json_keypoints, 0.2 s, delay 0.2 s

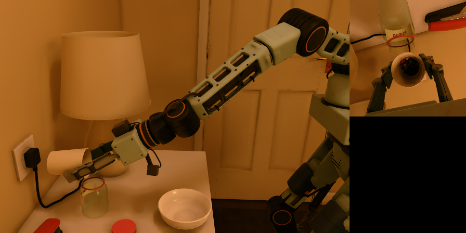R 819 348 928, 88 -1 -47, 1 100 0, 66. Camera 566 958 1296, 3 -93 -35, -100 -4 1
{"arm": {"points": [713.0, 348.6, 984.7, 818.4, 304.8, 928.0, 819.0, 390.4, 927.7]}}

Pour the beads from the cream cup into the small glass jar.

{"arm": {"points": [707.4, 349.3, 976.2, 816.4, 309.6, 927.2, 817.3, 385.6, 926.7]}}
